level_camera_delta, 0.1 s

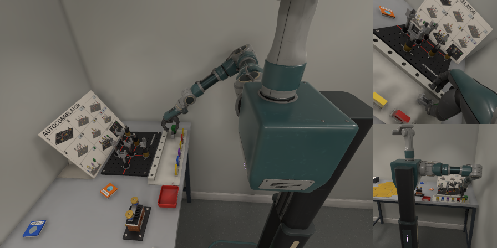R -115 631 862, 0 100 0, -100 0 1, 34, tips 15 22 125, 23 71 125, 6 71 125, -10 40 66, -21 39 60. Base. Camera 698, -3 57 82, 100 5 0

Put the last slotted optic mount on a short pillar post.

R503510500500499500499t500500499i500499500m500499500r500500500l501500500 B500500500
